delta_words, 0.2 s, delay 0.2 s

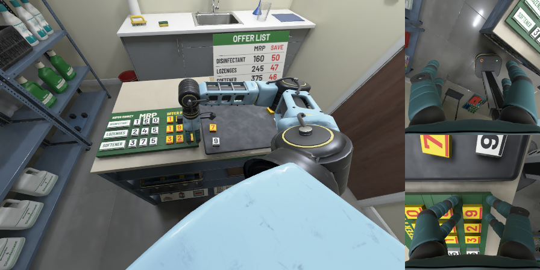R -41 482 342, 0 100 1, 13 1 -99, 46, tips 19 -31 131, 19 31 131, -19 31 131, -19 -31 131. L -478 250 73, 0 100 0, 77 0 64, 112, tips 19 66 131, 19 -66 131, -19 -66 131, -19 66 131. Base. Head -40 54. Camera 527, 0 81 58, 100 0 0

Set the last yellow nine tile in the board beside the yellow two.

R up 25 away 1 tipaway 0 open 1t500500500i500501500m500500500r500500500 L right 0 tipaway 0 B500500500
